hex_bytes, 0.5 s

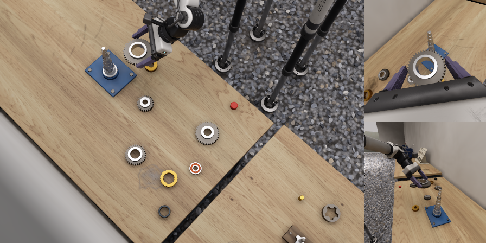R -111 1321 678, -72 69 -11, -15 0 99, 96. Base. Camera 1528, 2 95 32, 100 -2 0

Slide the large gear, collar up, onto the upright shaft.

C1F9649E988A80B7783C8800800800
